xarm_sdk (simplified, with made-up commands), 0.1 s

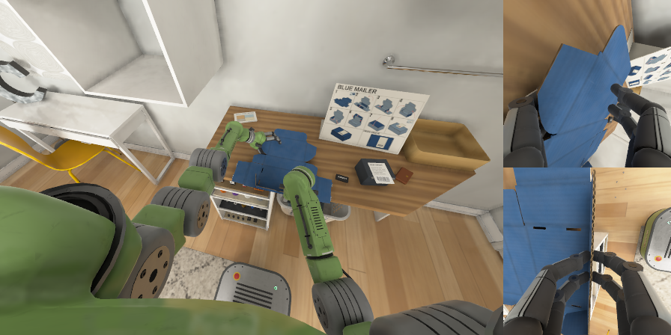R 485 -90 42, 34 1 -94, -94 -2 -34, 0, tips 19 0 145, 18 12 145, -18 11 145, -18 -2 145. L 750 33 51, 39 -69 -61, 29 -53 79, 70, tips 18 43 147, 18 -43 147, -18 -43 146, -18 42 147. Base. Camera 103 -30 725, 57 17 -80, 24 -97 -3
right.set_servo_cartesian([485.2, -90.3, 42.4, -160.3, 0.0, -89.0])
right.set_gripper_position(0)
right.move_thumb(18.7, -0.4, 144.6)
right.move_index(18.4, 12.5, 144.9)
right.move_middle(-18.4, 10.8, 145.0)
right.move_ring(-18.4, -1.8, 145.2)
left.set_servo_cartesian([749.9, 33.1, 51.4, 127.4, -0.3, 28.8])
left.set_gripper_position(469)
left.move_thumb(18.2, 42.6, 146.9)
left.move_index(18.4, -43.0, 146.7)
left.move_middle(-18.4, -42.8, 146.3)
left.move_ring(-18.4, 42.5, 146.5)
base.move(0.0, 0.0, 0.0)

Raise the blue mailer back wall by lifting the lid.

right.set_servo_cartesian([486.0, -90.2, 42.0, -160.3, -0.1, -88.7])
right.move_thumb(18.6, 14.7, 135.4)
right.move_index(18.4, -14.6, 130.2)
right.move_middle(-18.4, -17.5, 128.2)
right.move_ring(-18.4, 28.0, 124.4)
left.set_servo_cartesian([750.6, 32.6, 50.4, 127.5, -0.2, 29.0])
left.move_thumb(18.2, 42.0, 146.4)
left.move_index(18.4, -42.3, 146.7)
left.move_middle(-18.4, -42.6, 146.1)
left.move_ring(-18.4, 42.3, 146.5)
base.move(0.2, -0.1, 0.0)
